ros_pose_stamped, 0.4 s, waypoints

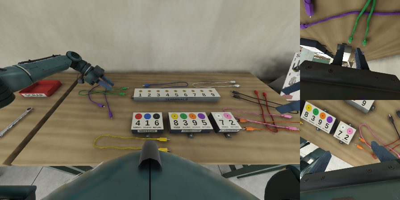R 325 -415 214, 27 24 -93, 67 -75 0, 110. L 577 230 67, -6 -69 -72, 100 -8 0, 30. Base. Head 0 46. Camera 110 0 429, 70 0 -72, 0 -100 0
right_pose: {position: {x: 0.3248, y: -0.4150, z: 0.2135}, orientation: {x: -0.919, y: -0.350, z: -0.170, w: 0.065}}
right_gripper: {position: 0.1100}
left_pose: {position: {x: 0.5766, y: 0.2300, z: 0.0674}, orientation: {x: 0.681, y: 0.628, z: -0.278, w: 0.254}}
left_gripper: {position: 0.0295}
base: {forward: 0.0000, left: 0.0000, turn_left: 0.000}
head: {pan: 0.000, tilt: 0.798}

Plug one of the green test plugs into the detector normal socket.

right_pose: {position: {x: 0.3250, y: -0.4151, z: 0.2133}, orientation: {x: -0.919, y: -0.350, z: -0.170, w: 0.065}}
left_pose: {position: {x: 0.5746, y: 0.1766, z: 0.0292}, orientation: {x: 0.683, y: 0.625, z: -0.279, w: 0.255}}
base: {forward: -0.0002, left: 0.0005, turn_left: 0.000}
head: {pan: 0.002, tilt: 0.797}
